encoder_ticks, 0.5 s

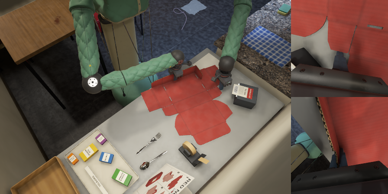R joints 56 26 -86 109 57 -89 2, 598 46 18, 1 1 -100, 98 -17 0, 3. L joints 78 43 -107 93 71 -59 -46, 826 246 14, 17 -2 -98, -96 23 -17, 0. Torso joints 831. Base. Camera 1205 -505 1151, -45 23 -86, 54 84 -5
2686,2346,1074,3294,2698,1035,2074,3,2940,2540,833,3101,2851,1377,1521,0,831,0,0,2048

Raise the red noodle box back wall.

2683,2344,1071,3286,2699,1038,2067,0,2913,2584,858,3181,2671,1442,1763,0,831,0,0,2048
